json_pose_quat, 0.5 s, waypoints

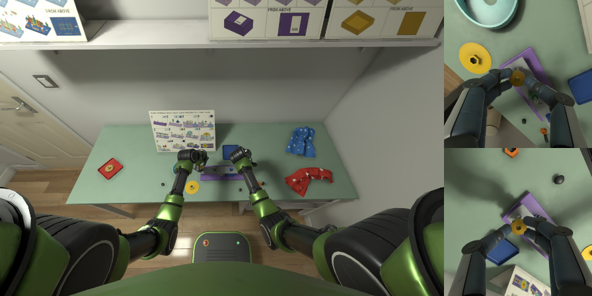R 542 -122 905, 1 0 -100, -80 60 0, 18, tips 0 -19 145, 12 17 146, -12 16 146. L 536 123 905, 0 0 -100, 80 -60 0, 18, tips 0 18 144, 12 -17 147, -12 -16 146. Base. Head 0 57. Camera 103 0 1795, 54 0 -84, 0 -100 0
{"right": {"position": [0.542, -0.122, 0.905], "rotation": [0.003, -0.448, 0.894, -0.001], "gripper": 0.018, "thumb": [0.000, -0.019, 0.145], "index": [0.012, 0.017, 0.146], "middle": [-0.012, 0.016, 0.146]}, "left": {"position": [0.536, 0.123, 0.905], "rotation": [0.001, -0.894, -0.448, 0.002], "gripper": 0.018, "thumb": [0.000, 0.018, 0.144], "index": [0.012, -0.017, 0.147], "middle": [-0.012, -0.016, 0.146]}, "base": [0.000, 0.000, 0.000], "head": [0.001, 1.000]}

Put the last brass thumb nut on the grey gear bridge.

{"right": {"position": [0.540, -0.122, 0.878], "gripper": 0.003, "thumb": [0.000, -0.007, 0.141], "index": [0.012, 0.007, 0.143], "middle": [-0.012, 0.008, 0.144]}, "left": {"position": [0.535, 0.124, 0.877], "gripper": 0.003, "thumb": [0.000, 0.007, 0.140], "index": [0.012, -0.007, 0.143], "middle": [-0.012, -0.007, 0.143]}}
